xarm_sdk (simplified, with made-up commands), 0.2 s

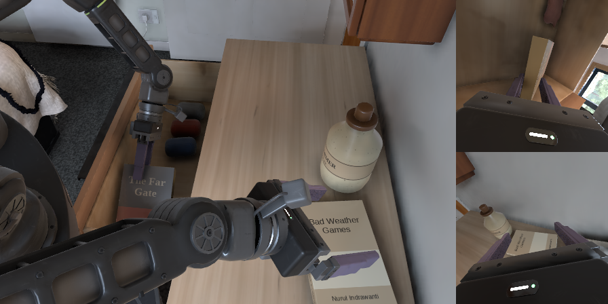R 458 -488 455, 83 -17 -53, -20 -98 0, 110. L 365 45 118, -54 -41 -73, -51 -53 68, 39. Camera 150 -638 944, 40 54 -74, 80 -60 -1
right.set_servo_cartesian([458.1, -487.9, 455.0, 179.9, -58.0, -11.7])
right.set_gripper_position(847)
left.set_servo_cartesian([365.1, 44.8, 117.5, 137.2, 4.7, -48.0])
left.set_gripper_position(301)

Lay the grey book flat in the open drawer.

right.set_servo_cartesian([458.4, -487.9, 454.9, 179.9, -58.0, -11.7])
left.set_servo_cartesian([380.0, 58.9, 90.0, 137.6, 4.7, -47.9])
left.set_gripper_position(331)
